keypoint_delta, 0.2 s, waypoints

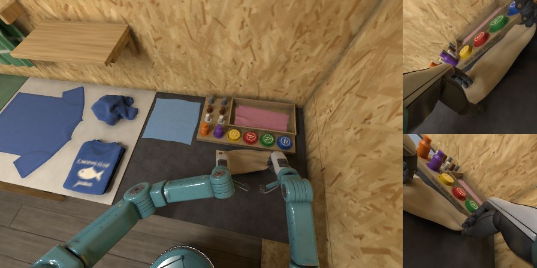R 241 733 244, 3 98 17, 9 -17 98, 0, tips 14 36 126, 22 48 125, 5 48 125. L 47 765 239, -1 100 2, -4 2 -100, 59, tips 15 -10 125, 21 -84 126, 4 -84 125. Base. Camera 781, -5 88 48, 100 6 0

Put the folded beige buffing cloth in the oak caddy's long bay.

R500501500t504533485i496481490m500491495 L500501504500500495500500504t500500500i501499501m500499501 B500500500
